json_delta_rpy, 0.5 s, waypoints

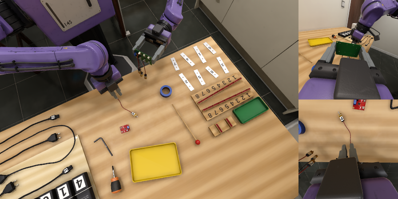R 504 -66 77, 21 0 -98, 1 -100 0, 12. L 479 102 168, 37 -93 0, -93 -37 -1, 74. Camera 770 -75 634, -28 17 -95, 59 80 -3

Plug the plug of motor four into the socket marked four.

{"right": {"position": {"x": 0.3, "y": -8.6, "z": -44.5}, "rotation": {"roll": 0.0, "pitch": 0.0, "yaw": 6.9}}, "left": {"position": {"x": -0.8, "y": 0.4, "z": 0.4}, "rotation": {"roll": 0.1, "pitch": 0.5, "yaw": 0.0}, "grip": 0.68}}
